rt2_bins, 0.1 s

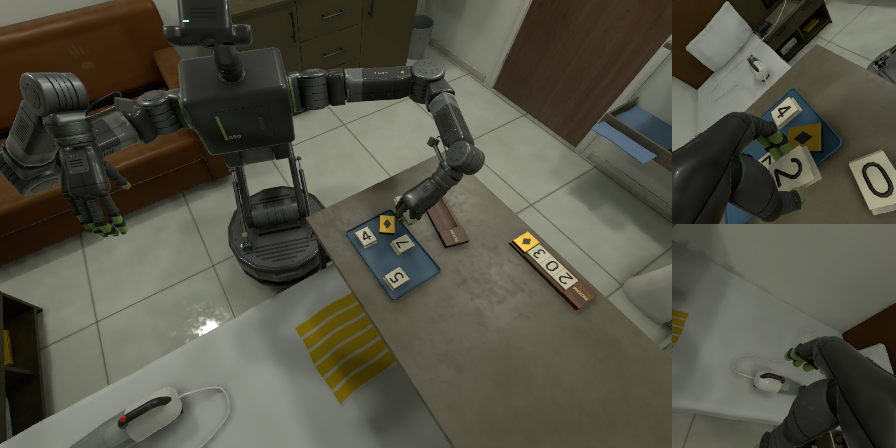R 437 -253 308, 0 0 -100, 100 0 0, 96, tips 15 -12 123, 21 106 124, 4 106 125, -13 107 122, -28 104 102. L 449 421 70, 0 1 -100, -19 98 1, 39, tips 15 -19 124, 24 -73 125, 7 -74 125, -10 -42 56, -22 -42 51. Base. Camera 918 94 849, -52 12 -84, 23 97 -1

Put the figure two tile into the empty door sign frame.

0 128 128 128 128 128 128 0 128 128 128 128 128 128 128 128 128 128 128 128 128 128 128 119 138 128 128 128 159 190 128 128 128 128 128 128 128 128 128 128 128 128 128 128 128 128 128 128
